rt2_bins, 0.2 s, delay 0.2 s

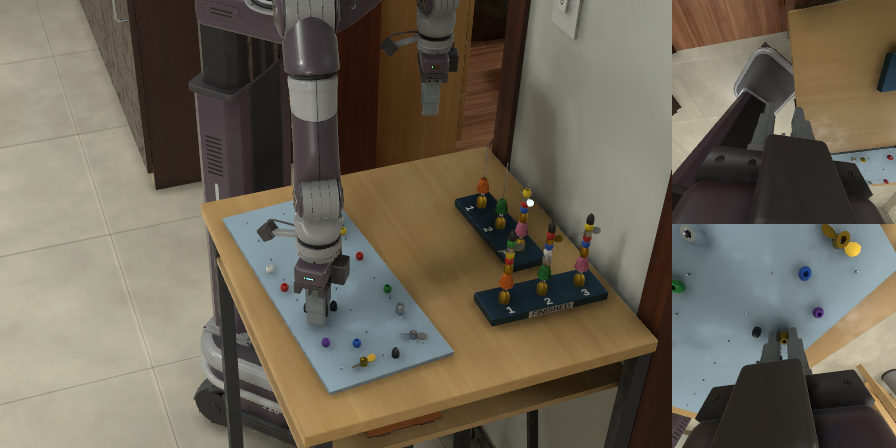R 306 -526 827, 0 -1 -100, 19 -98 1, 14. L 256 23 907, -1 1 -100, 48 -88 -1, 26. Camera 889 -1619 1937, -36 71 -60, 89 46 1

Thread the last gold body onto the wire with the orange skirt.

0 128 130 139 128 128 128 227 128 128 128 128 128 128 183
